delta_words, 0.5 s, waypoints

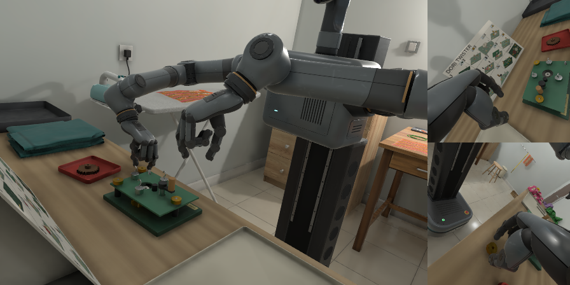R -174 398 888, -3 99 -11, 87 -3 -50, 18, tips 17 23 123, 26 69 125, 6 44 75, -13 40 67. L -4 219 572, 0 100 -1, 97 0 24, 17, tips 16 -23 123, 26 -70 125, 6 -43 75, -13 -40 67. Camera 426, 4 32 95, 99 -13 0

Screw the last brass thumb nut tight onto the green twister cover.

R down 15 close 1t500500500i500500500m500500500r500500500 L right 0 open 1t500500500i501501500m500500500r500500500
